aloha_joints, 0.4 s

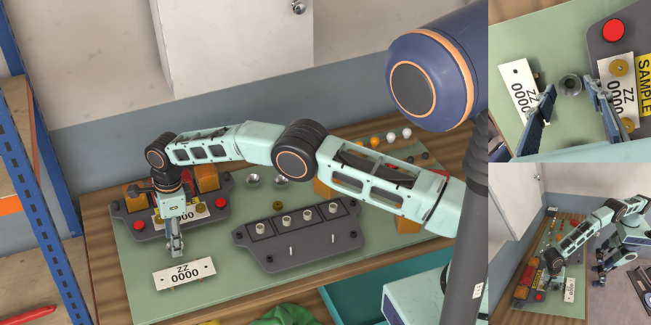R joints -44 75 -2 40 5 62 131, 534 497 50, 1 8 -100, 100 1 1, 55. Torso joints 428. Base. Camera -565 561 1187, 74 -18 -64, -30 -95 -8
[-0.770, 1.308, -0.033, 0.690, 0.094, 1.080, 2.280, 0.40, 0.428, 0.000, 0.000, 0.000]

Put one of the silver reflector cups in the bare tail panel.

[-0.769, 1.326, -0.034, 0.681, 0.095, 1.070, 2.279, 0.40, 0.428, 0.000, 0.000, 0.000]
